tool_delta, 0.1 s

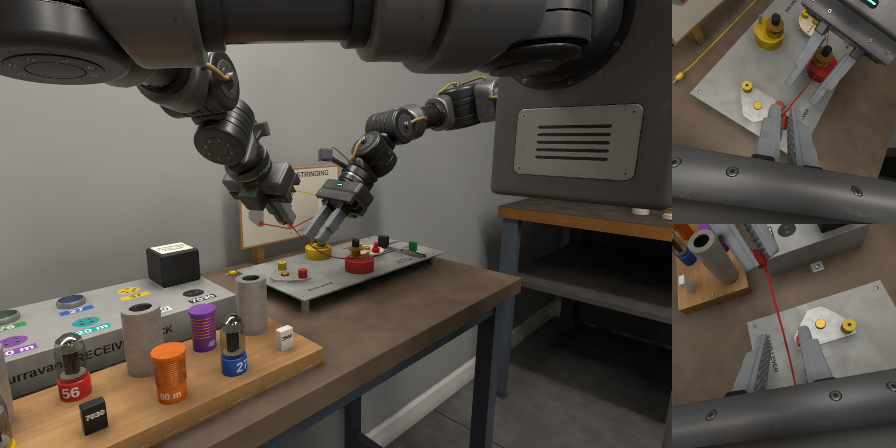R -38 188 779, -56 71 -43, -61 0 79, 30. L -91 141 732, 31 71 63, 90 0 -43, 9. Base. Camera 309, 0 21 98, 100 0 0

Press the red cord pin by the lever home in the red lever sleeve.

R501498510 L500500500500500500491 B500500500
